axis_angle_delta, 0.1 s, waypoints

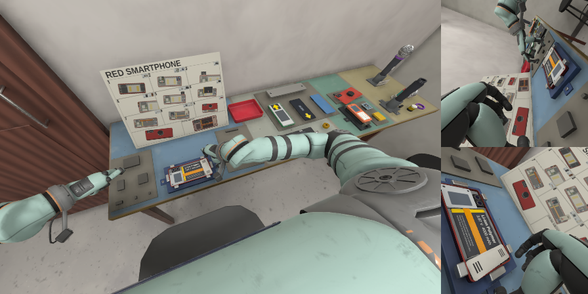R 357 -98 44, 0 0 -100, 91 41 0, 31, tips 13 9 97, 13 70 98, 5 36 60. L 366 207 112, 47 -23 -85, -24 89 -38, 27, tips 13 -12 90, 13 -67 91, 5 -37 62. Base. Head -20 54. Camera 93 -24 582, 49 -20 -85, -34 -94 2

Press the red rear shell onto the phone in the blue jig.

right position: 0.6 -5.2 3.1; rotation: 0.01 0.01 -1.00 9.4; gripper: 4.0; thumb: -0.1 -0.6 0.0; index: 0.0 0.6 0.1; middle: 0.0 0.0 0.2
left position: 0.0 0.0 0.0; rotation: 0.48 0.70 0.52 0.7; gripper: 2.6; thumb: 0.1 0.0 0.0; index: 0.0 0.0 0.0; middle: 0.0 0.0 -0.1
base: 0.0 0.0 0.0
head: 0.5 -0.4
